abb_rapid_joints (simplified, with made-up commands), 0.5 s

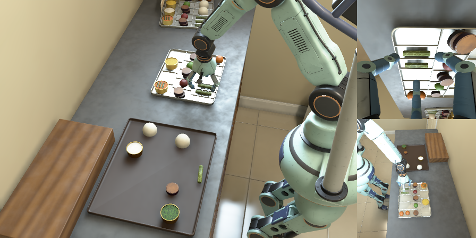R joints 13 30 110 -16 30 20, 449 -146 61, 3 -17 -98, 94 -33 8, 76, tips 0 -46 146, 42 24 148, -38 22 146. Torso joints 291. Base. Camera 55 933 1067, 29 -62 -73, -91 -42 -1
MoveAbsJ [12.6,29.6,110.5,-15.6,30.4,20.4], v10, fine, tool0;
g_MoveTo 76.0;
Set_thumb [0.0,-45.5,146.3];
Set_index [42.3,24.2,147.6];
Set_middle [-37.8,21.9,146.0];
Set_torso [290.5];
Set_base [0.0,0.0,0.0];

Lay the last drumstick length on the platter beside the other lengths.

MoveAbsJ [4.2,22.8,119.3,-14.5,27.9,9.2], v200, fine, tool0;
g_MoveTo 76.8;
Set_thumb [0.0,-46.6,146.3];
Set_index [40.7,23.4,147.1];
Set_middle [-39.3,22.6,146.7];
Set_base [-0.1,0.0,0.0];
